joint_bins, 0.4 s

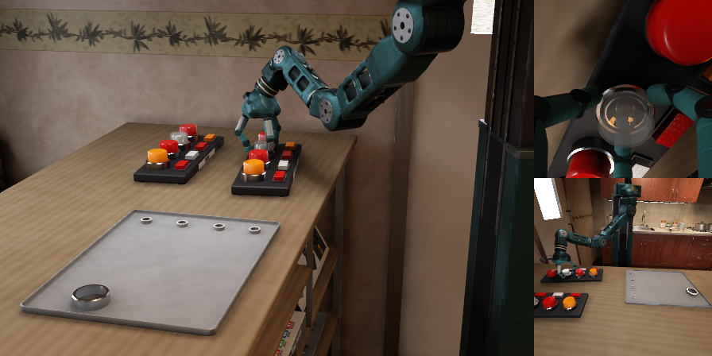R joints 64 46 67 31 -87 131, 377 -490 887, -1 -2 -100, -98 18 1, 52, tips 0 -31 151, 30 17 151, -32 18 151. Torso joints 626. Base. Camera 390 1317 1405, -1 -95 -31, -100 2 -1

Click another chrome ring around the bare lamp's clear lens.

128 128 126 128 129 127 97 128 100 141 160 146 148 95 147 148 128 128 128 128
